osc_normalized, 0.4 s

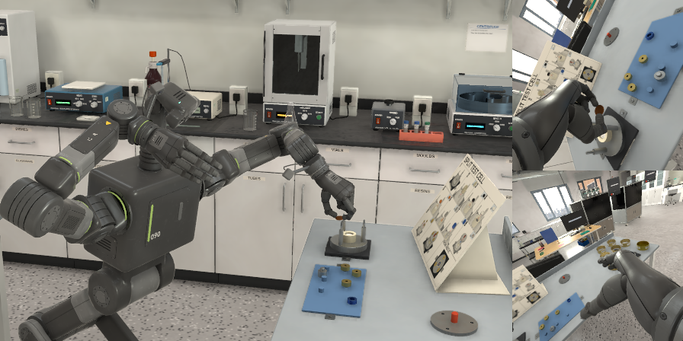R 368 -139 373, 52 63 -58, 82 -56 13, 96, tips 15 -12 123, 21 106 124, 4 106 125, -13 107 122, -28 104 102. L 461 329 121, 9 22 -97, -99 8 -7, 8, tips 18 -30 107, 18 -62 109, 6 -44 64, -10 -42 58, -22 -41 52. Base. Camera 1323 -1306 819, -55 78 -29, 81 58 1

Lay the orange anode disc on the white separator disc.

[-0.003, 0.004, 0.001, 0.000, 0.000, 0.000, -1.00, 0.000, 0.000, 0.000, 0.000, 0.000, 0.000, 0.000, 0.000, 0.000, 0.000, 0.000, 0.000, 0.000, 0.000, 0.000, -0.056, 0.392, -0.060, 0.185, -0.075, 0.023, 1.00, 0.000, 0.000, 0.000, 0.000, 0.000, 0.000, 0.000, 0.000, 0.000, 0.000, 0.000, 0.000, 0.000, 0.000, 0.000, 0.000, 0.000, 0.000]
